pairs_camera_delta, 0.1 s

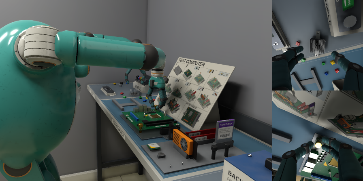R 98 73 1138, -2 98 22, 73 17 -67, 21, tips 0 -20 146, 12 19 147, -12 19 146. L -6 -58 1481, -3 97 24, 100 3 2, 75, tips 0 47 145, 12 -46 146, -12 -46 147. Base. Camera 1223, 2 -97 -23

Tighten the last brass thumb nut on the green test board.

R: position x=+0 y=-1 z=-1 rotation rx=+0.7 ry=-25.8 rz=-5.8 thumb thumb_x=+0 thumb_y=+0 thumb_z=+0 index index_x=+0 index_y=+0 index_z=+0 middle middle_x=+0 middle_y=+1 middle_z=+0 | L: position x=+0 y=+0 z=+0 grip=+1 thumb thumb_x=+0 thumb_y=+0 thumb_z=+0 index index_x=+0 index_y=+1 index_z=+0 middle middle_x=+0 middle_y=+0 middle_z=+0
